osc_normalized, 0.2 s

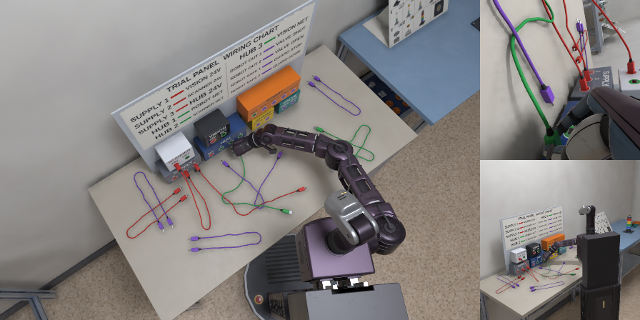R 518 244 45, 47 30 -83, -53 85 0, 3, tips 13 28 105, 13 50 106, 6 37 53, -8 36 47, -19 35 43. Base. Camera -64 267 1322, 38 -3 -92, -9 -100 -1

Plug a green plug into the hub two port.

[0.017, 0.004, -0.006, 0.011, 0.023, 0.051, 1.00, 0.000, 0.000, 0.000, 0.003, -0.010, 0.000, 0.000, 0.000, 0.000, 0.000, 0.000, 0.000, 0.000, 0.000, 0.000, 0.000, 0.000, 0.000]
